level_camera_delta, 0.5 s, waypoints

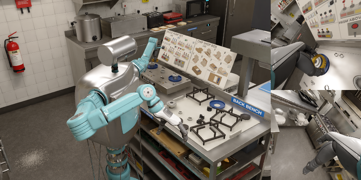R 116 687 864, 0 100 0, 89 0 -46, 96, tips 15 -12 123, 21 106 124, 4 106 125. L 133 849 2153, 1 100 -1, -5 -1 -100, 52, tips 15 -13 124, 21 -81 125, 4 -80 125. Base. Camera 1006, -2 47 88, 100 5 0

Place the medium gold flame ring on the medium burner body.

R500500500 L472521538502491501485t501476495i499516497m501509498 B500500500
